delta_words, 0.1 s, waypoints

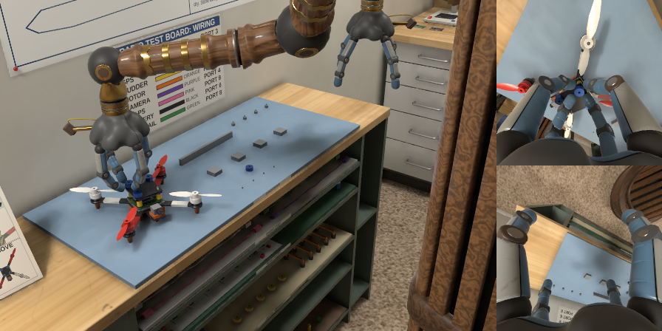R 324 537 1479, 0 100 0, -83 0 -55, 195, tips 0 -110 179, 109 0 179, 0 109 179, -109 0 179. L -306 643 1087, 1 100 1, -76 0 65, 28, tips 0 24 179, 24 0 179, 0 -23 179, -23 0 179. Base. Camera 1598, -2 49 87, 100 3 0

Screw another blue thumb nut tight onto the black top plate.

R right 0 L up 1 tipnear 1 ccw 26 open 1t500499500i500499500m500500500r501500500 B500500500
